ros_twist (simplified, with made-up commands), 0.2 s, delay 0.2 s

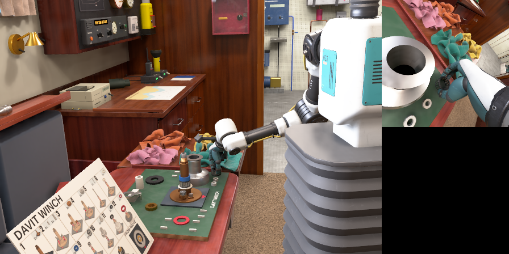R 291 -551 39, 0 0 -100, 13 -99 0, 33, tips 15 21 124, 24 69 126, 6 70 125, -10 40 59, -21 40 53. Base. Camera 478 971 677, -6 -96 -28, -100 7 -4

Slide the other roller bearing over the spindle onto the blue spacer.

twist: {linear: {x: -0.008, y: 0.029, z: 0.046}, angular: {x: 0.00, y: 0.00, z: 0.04}}
gripper: {position: 0.018}
thumb: {thumb_x: 0.000, thumb_y: 0.000, thumb_z: 0.000}
index: {index_x: 0.000, index_y: 0.000, index_z: 0.000}
middle: {middle_x: 0.000, middle_y: 0.000, middle_z: 0.000}
ring: {ring_x: 0.000, ring_y: 0.000, ring_z: 0.000}
little: {little_x: -0.002, little_y: 0.004, little_z: -0.005}
cmd_vel: {linear: {x: 0.000, y: 0.000}, angular: {z: 0.00}}
